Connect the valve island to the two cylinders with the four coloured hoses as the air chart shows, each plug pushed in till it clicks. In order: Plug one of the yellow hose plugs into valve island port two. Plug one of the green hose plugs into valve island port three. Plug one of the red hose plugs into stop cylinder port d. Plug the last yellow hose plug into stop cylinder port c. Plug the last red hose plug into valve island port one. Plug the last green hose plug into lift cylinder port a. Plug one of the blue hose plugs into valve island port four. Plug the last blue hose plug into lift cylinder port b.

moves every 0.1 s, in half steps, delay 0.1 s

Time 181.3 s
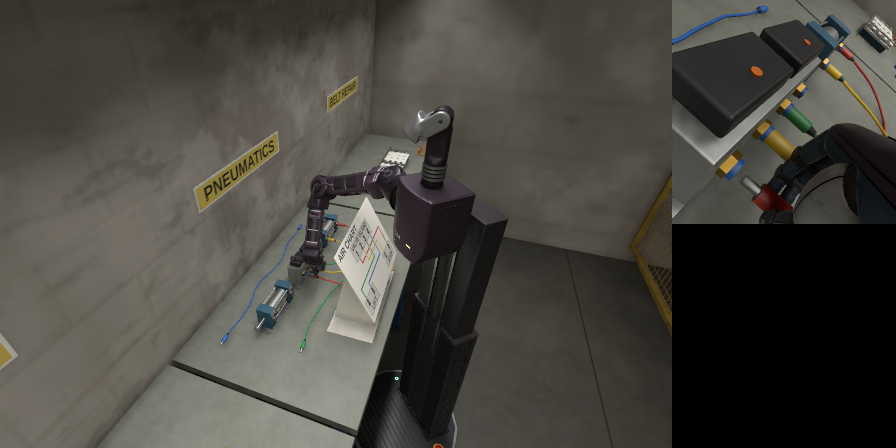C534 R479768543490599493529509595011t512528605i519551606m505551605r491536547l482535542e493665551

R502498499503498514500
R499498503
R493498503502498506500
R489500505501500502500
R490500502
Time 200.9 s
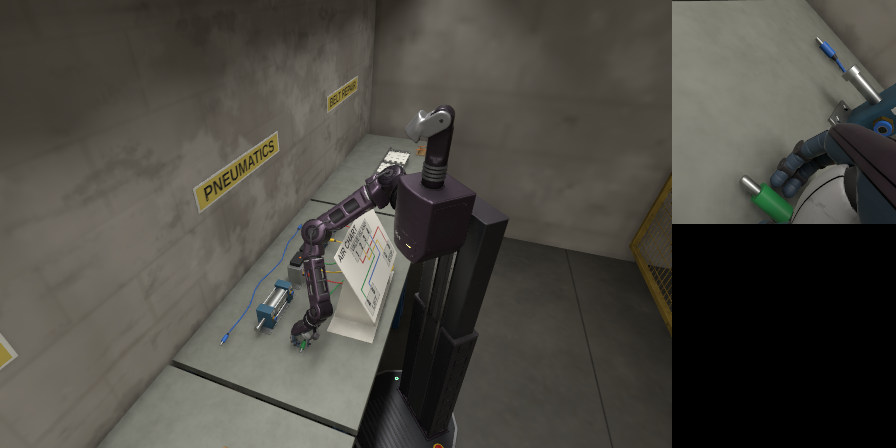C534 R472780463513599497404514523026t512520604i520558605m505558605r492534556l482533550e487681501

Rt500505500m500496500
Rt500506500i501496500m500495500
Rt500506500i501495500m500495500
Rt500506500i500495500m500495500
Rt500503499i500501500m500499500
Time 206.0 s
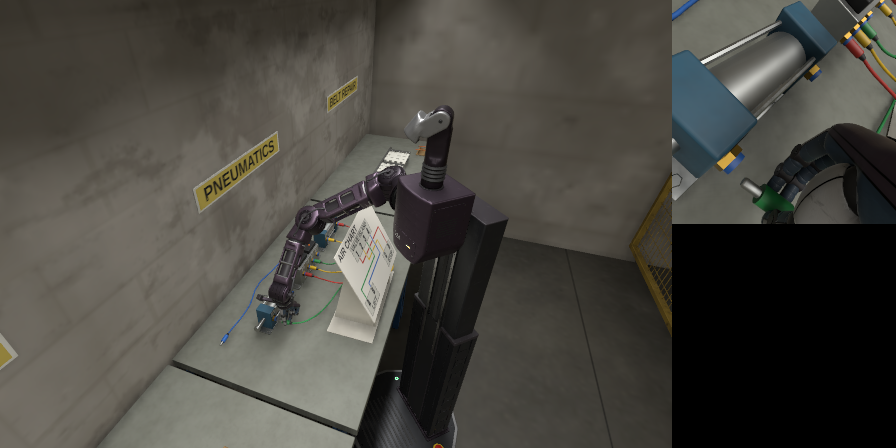C534 R456768480491596472529529591011t511528604i520551605m505552606r491536547l482535543e482674509

Rt505515495
R502498499500504500500
R498498501499510498500
R496498502498516494500
R496498502497520493500
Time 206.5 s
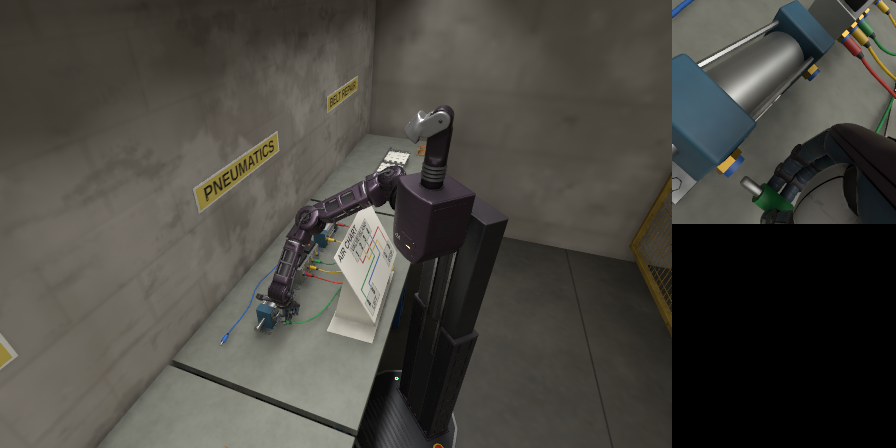C534 R455768480491596472533529590011t512528604i520552605m505552605r491536547l482535543e482674509

R496498502498520494500
hold
hold
hold
R503500501500498500500
R503500501501494502500
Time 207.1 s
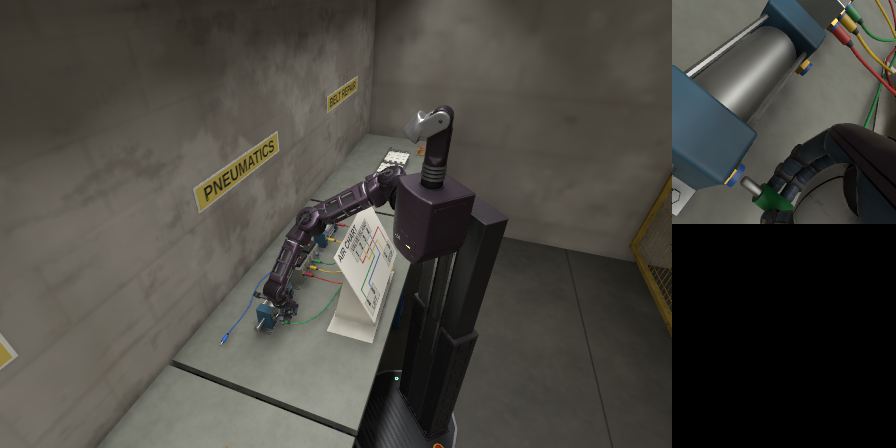C534 R455768481491595472542529586011t512528604i520552605m505552605r491536547l482535543e483675508

R501500502
R498498501
R494498502
R494498500
R492498501
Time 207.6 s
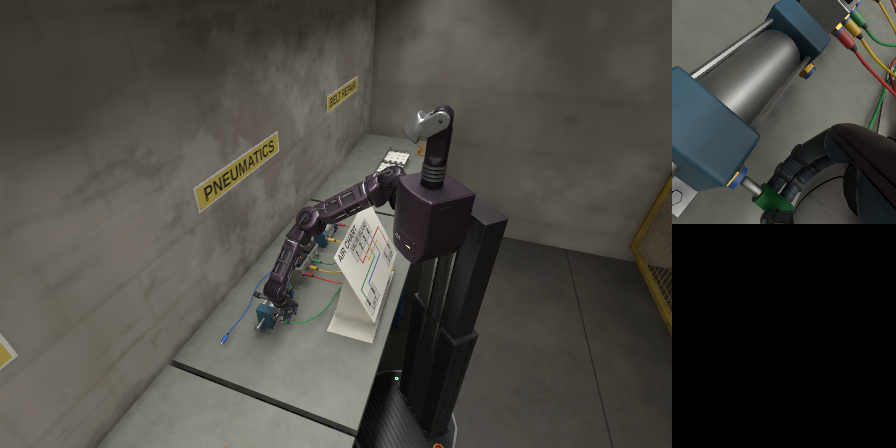C534 R454768481491595472540530587011t512528604i520552605m505552605r491536547l482535543e483675508

R494498502
R496498502
hold
Rt505514495m499490495
R500500500
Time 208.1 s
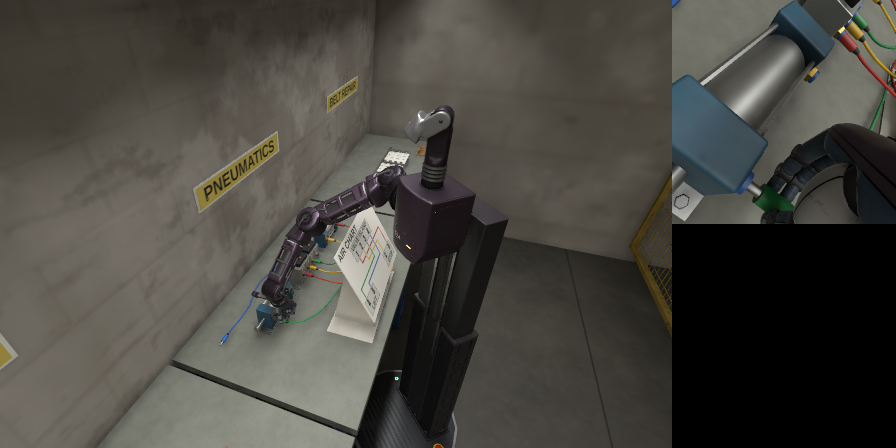C534 R453768482491595472540529587011t512528604i520552605m505552605r491536547l482535543e483675508

hold
Rt506520492i499492497m500489494
R494498500t508534482i498485493m500482490
R489498500t509542473i497480491m499478487
R485498500i497480491
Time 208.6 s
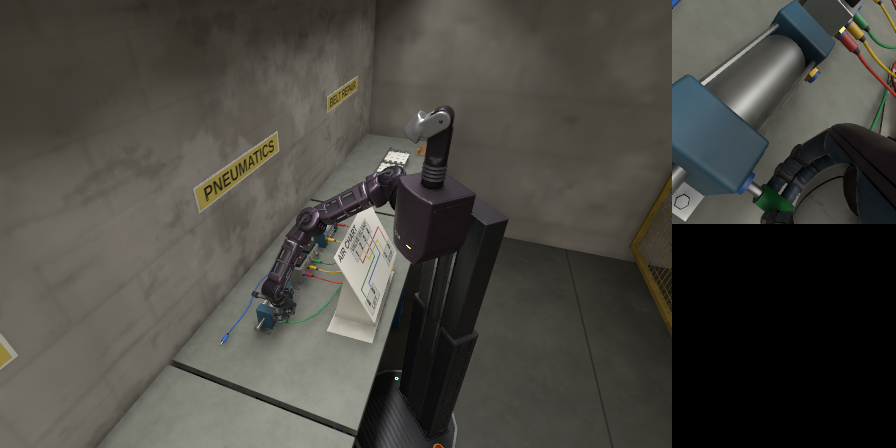C534 R453768482491595472540530587010t512528604i520551604m504552605r491536547l482535543e483675508

R481498501t510541473m500477487
R479498502i499479490m499477486
R481498501
R477496501
R472496501
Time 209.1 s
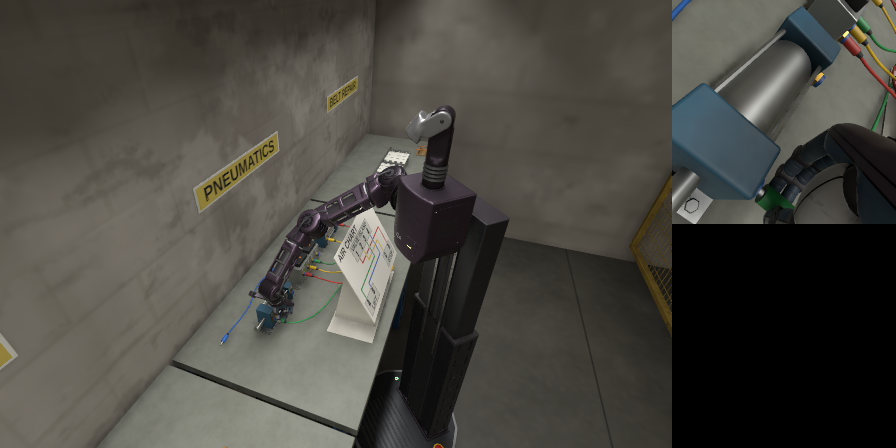C534 R450768482492596472540529587009t511530604i520551605m505552605r491536547l482535543e484676505

R468496500501500502500t509541472i495480490m499478488
R465496499
R465498499
R465496499
hold
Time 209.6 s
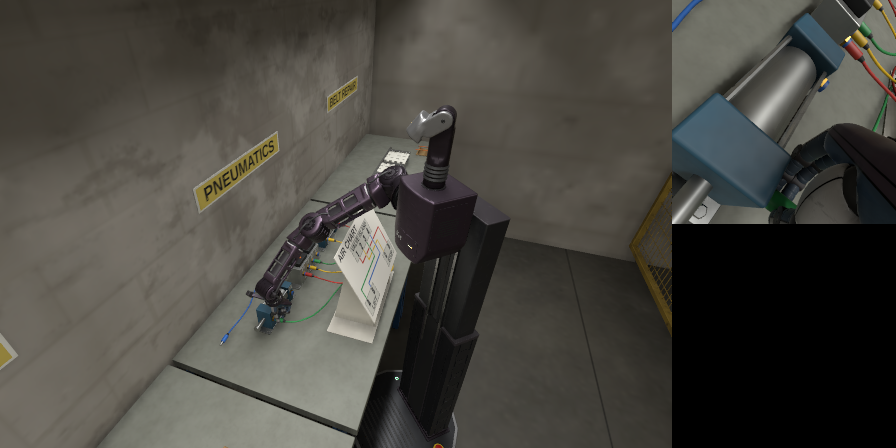C534 R448768483493596472541528587009t507532603i519553605m505554606r491536547l482535543e485677502

hold
hold
R484498498
R497498497
R507500497
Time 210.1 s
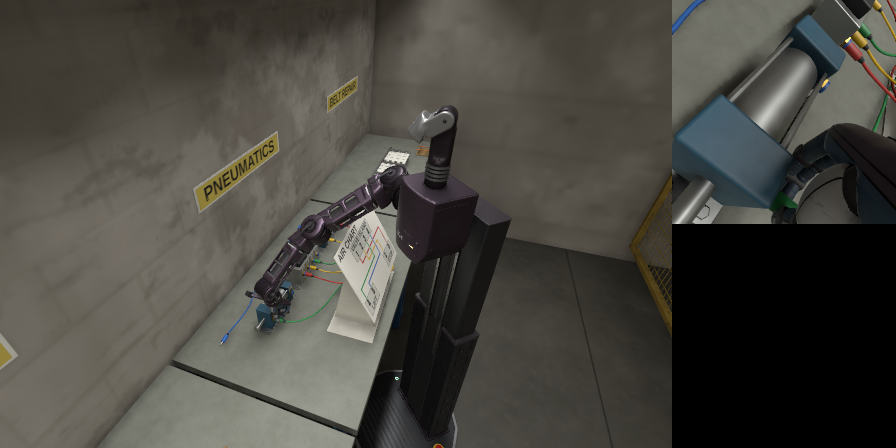C534 R448768483493596473541528587008t506533602i518553605m505554606r491536547l482535543e485678500

R516500498
R516500498
hold
hold
hold
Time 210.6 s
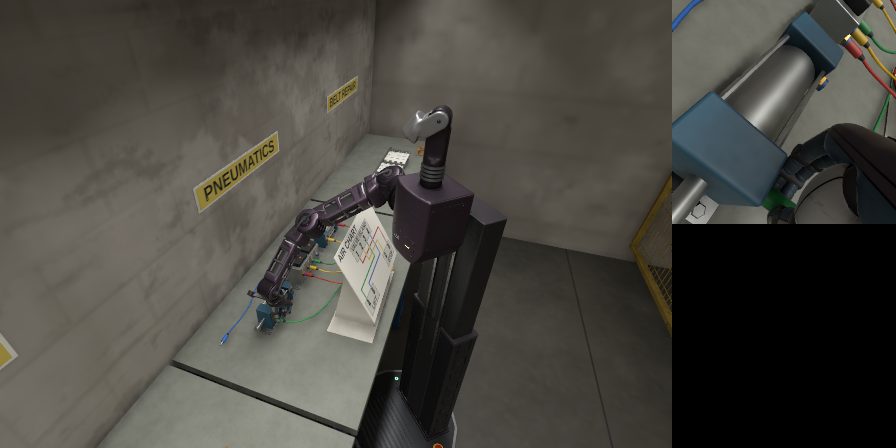C534 R449768483491596472540529587009t509532603i520553605m506554606r491536547l482535543e483675506

Rt504522490i498489496m498487495
Rt499500500i499500500m500499500
Rt500498500i500502500m500502500
Rt500497500i500504500m501504500
Rt501492500i501507500m500506499r500500501l500500501
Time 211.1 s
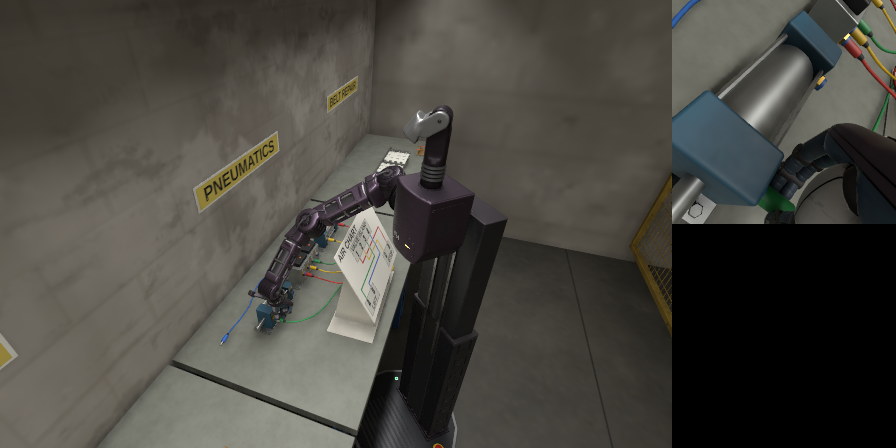C534 R450768483491596472540529587014t509529604i519554605m506555606r491536547l482535543e483675506

Rt502491500m499504499r500499504l501498502
Rt503493500i500501500m499500499r500499503l500499504
Rt502498500i500498500r500498505l500499503
Rt502500501r500499504
Rr500499504l500500501
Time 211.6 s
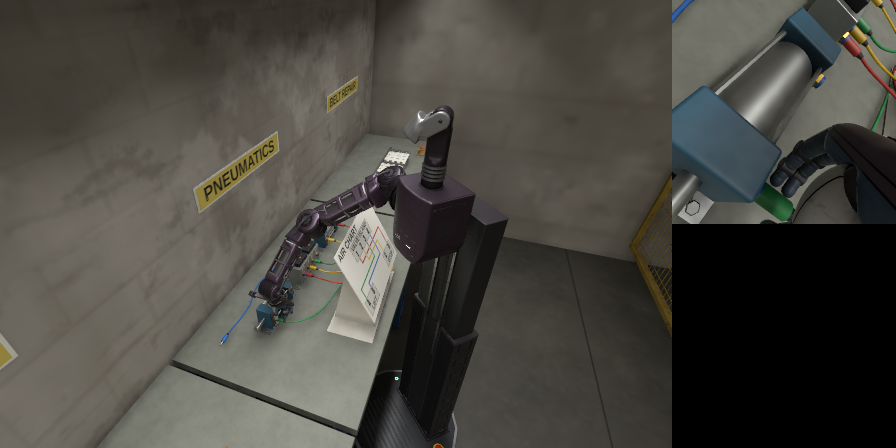C534 R450768482491596472540529587025t511521604i520558605m506558605r492534552l482533547e483676506

Rr500500502l500500501
Rl500500501
Rr500500501l500500501
R502496499t500496500i500504500m500504500l501500501
R506478498l501500501
R508456499500498500500l500500501
R506428515495490498500l500500501
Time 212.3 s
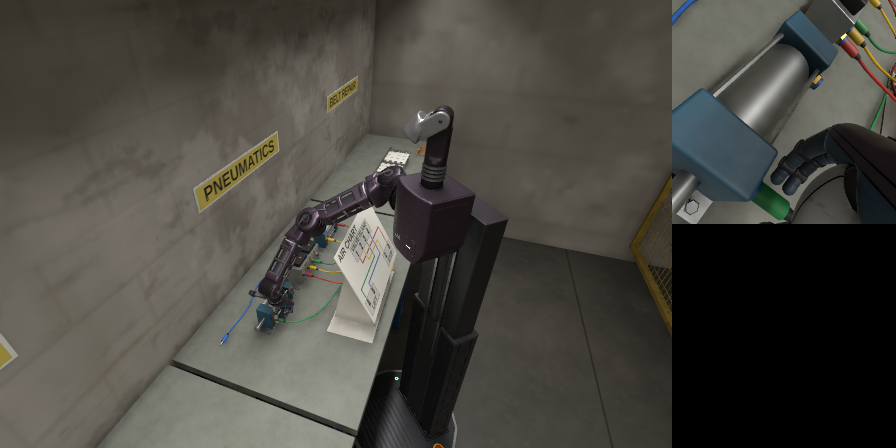C534 R451766482491596472540529587031t512518605i520561605m506561605r492534556l482533549e483675507

R501414539490480497500
R487420568485472495500
R475438588483466496500
R468452602485464500500
R467454604488462503500
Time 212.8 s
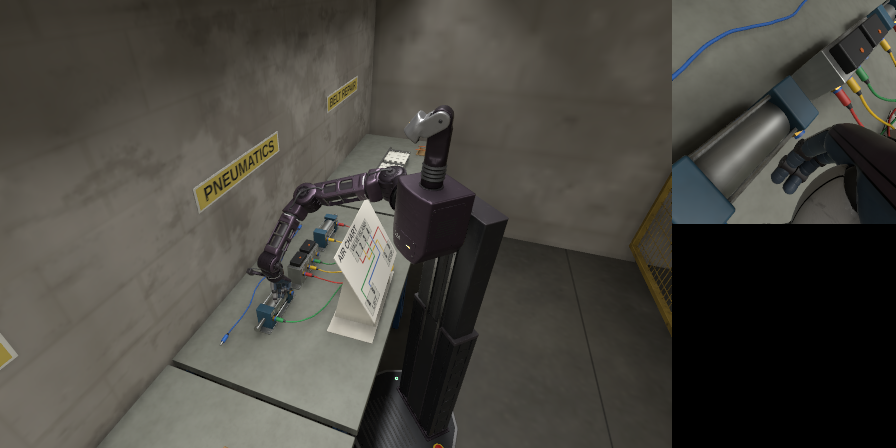C534 R448750495499593462524537590032t512517605i520561605m506562605r492534556l482533549e480661526

R470450605494464507500
R473444604500466511500
R479438602505468513500e532450578
R482434598509468511500e536452572
R483428596511470511500e535454564
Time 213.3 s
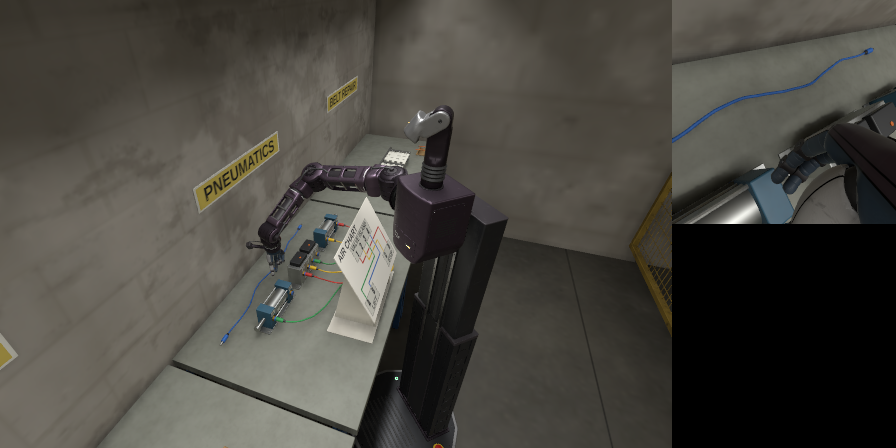C534 R441737520504592461495539592032t512517605i520561605m506562605r492534556l482533549e486652547

R483426591515470509500
R483426591516470507500
R484430593518470506500
R482442598519470505500
R483458600522468506500
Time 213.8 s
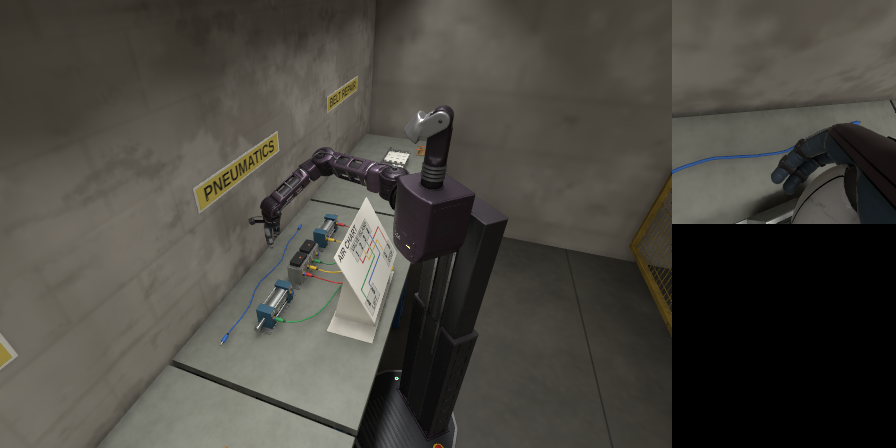C534 R437721542507596473470527591032t512517605i520561605m506562605r492534556l482533549e495642560

R487482590520472507500
R492498570516480507500
R497506540510488504500
hold
hold
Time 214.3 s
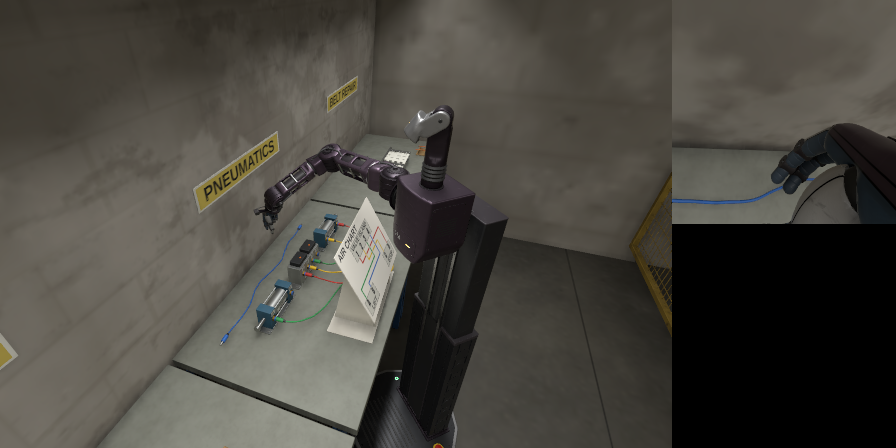C534 R435718560506599487453515587032t512517605i520561605m506562605r492534556l482533549e501641566

hold
hold
B501502505
B505509519
B510518537
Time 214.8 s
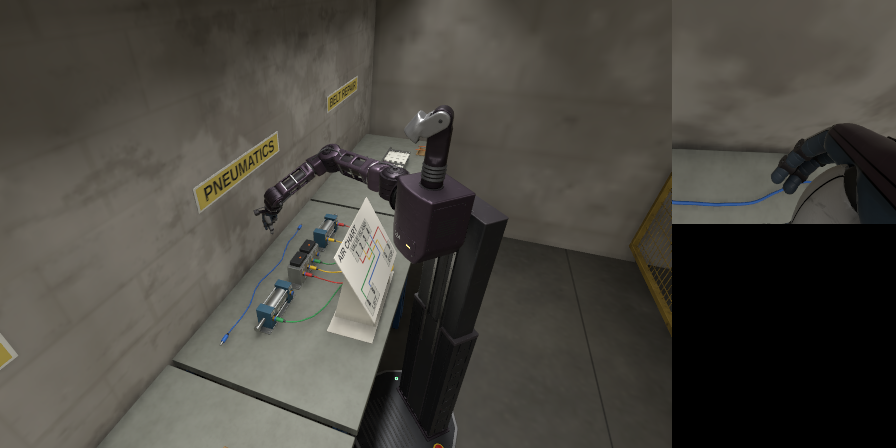C534 R434718558506599487452514587032t512517605i520561605m506562605r492534556l482533549e501642566

B513526553
B515530561
B515530560
B513524548
B508515531
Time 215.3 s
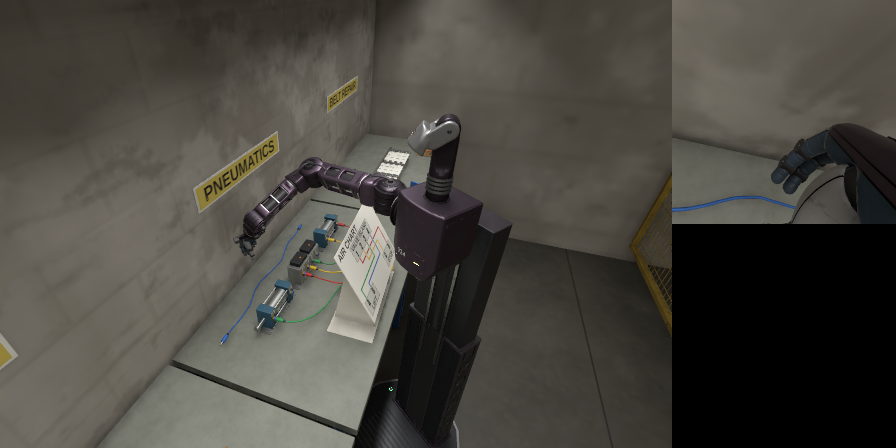C534 R420718512509599489437514576032t512517605i520561605m506562605r492534556l482533549e486641537

B504507516
B505507517
B511513532
B518521549
B522525559
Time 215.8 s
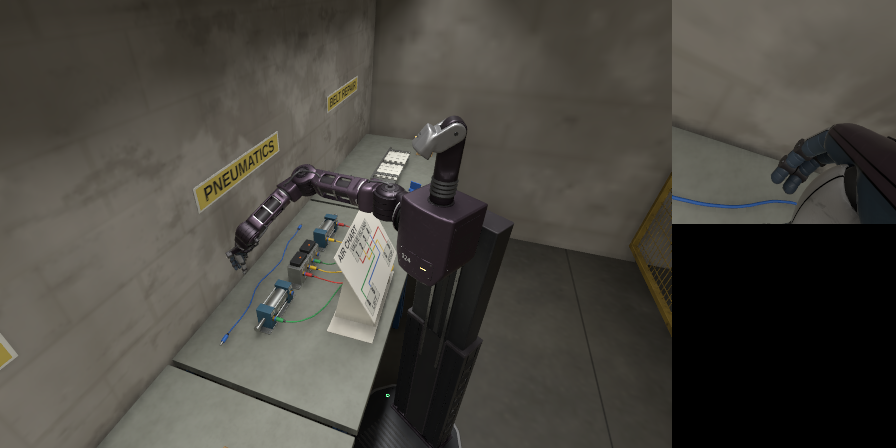C534 R416718493509599489430515570032t512517605i520561605m506562605r492534556l482533549e479642519

B522526561
B518522552
B512515535
B506507516
hold
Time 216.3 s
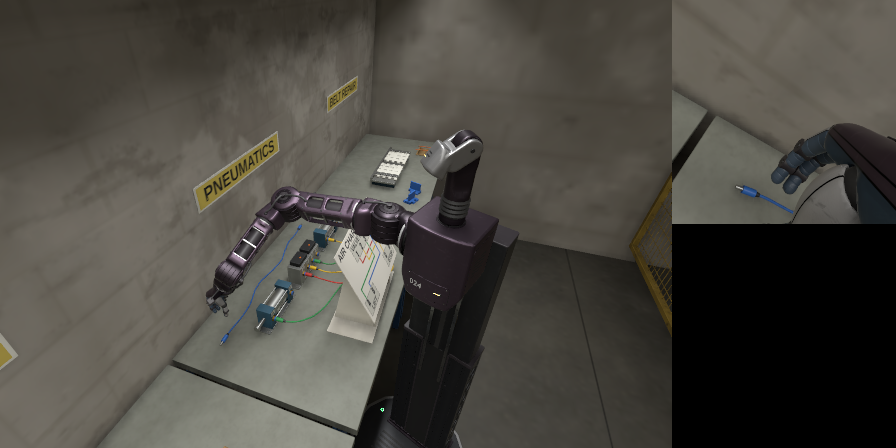C534 R412718446511599492419514557032t512517605i520561605m506562605r492534556l482533549e469641485

hold
hold
hold
hold
hold
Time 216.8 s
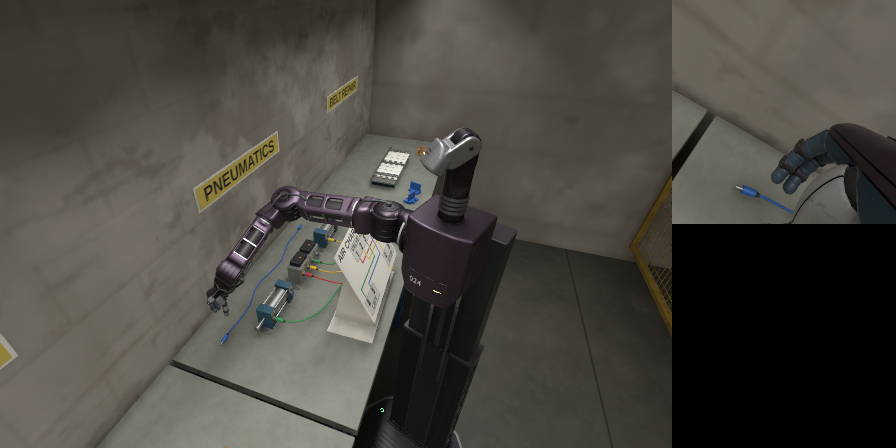C534 R412718448511599491419514557032t512517605i520561605m506562605r492534556l482533549e468642484

hold
hold
R502504500
R502516498e500518500
R502534496e500536500
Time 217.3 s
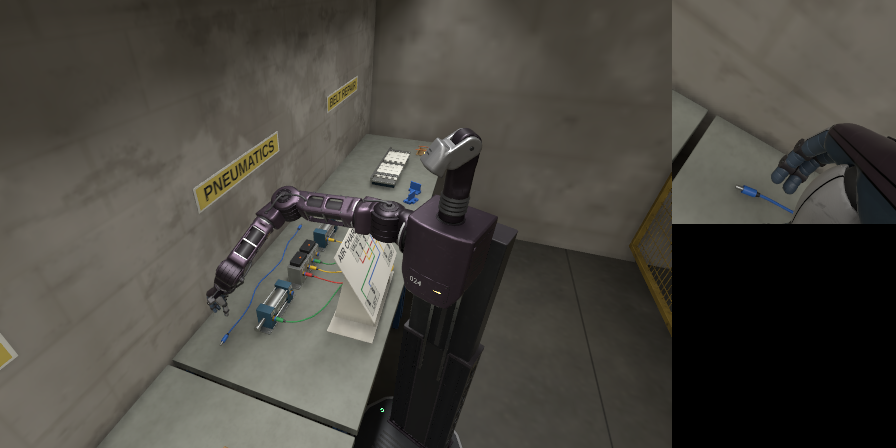C534 R412718448511599491419514557032t512517605i520561605m506562605r492534556l482533549e468642483

R504552498e500554500
R502560500e498556498
R502562500e498556498
R502556498e500554498
R504546498e500550500
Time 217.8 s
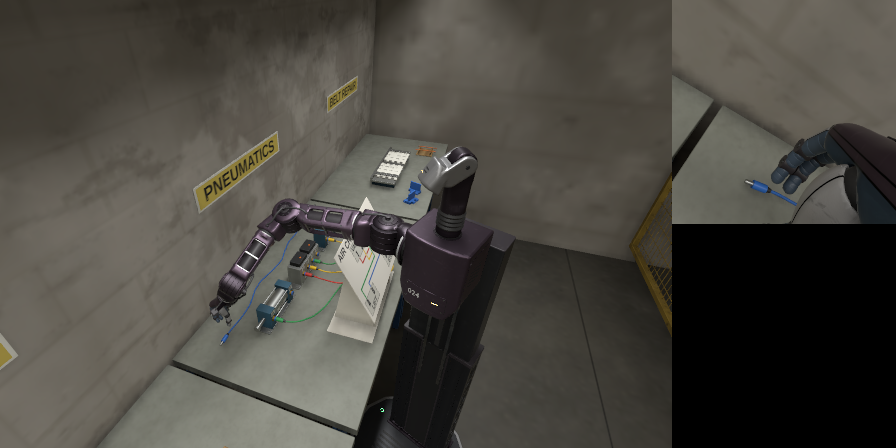C534 R412731448511599491419514557032t512517605i520561605m506562605r492534556l482533549e468652483

R504530498e502542504
hold
hold
hold
R502498500
